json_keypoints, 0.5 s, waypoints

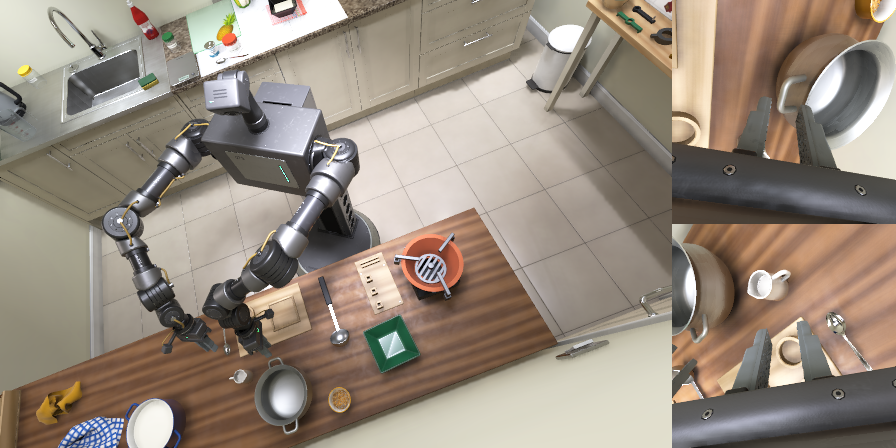R 707 -83 180, 33 38 -86, 20 -92 -33, 26. L 656 110 156, 32 33 -89, 71 54 46, 26. Base. Camera 619 575 1348, -35 -28 -89, -29 94 -18
{"right": {"points": [667.3, -128.7, 283.1, 702.8, -61.6, 187.2, 712.2, -104.3, 172.0]}, "left": {"points": [617.6, 70.2, 262.5, 672.3, 122.3, 166.4, 639.7, 97.2, 145.3]}, "base": [0.0, 0.0, 0.000]}

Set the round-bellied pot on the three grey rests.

{"right": {"points": [668.4, -127.8, 282.8, 703.9, -60.8, 186.9, 713.3, -103.5, 171.7]}, "left": {"points": [644.5, 79.3, 210.2, 698.2, 132.1, 113.9, 665.7, 106.6, 93.0]}}
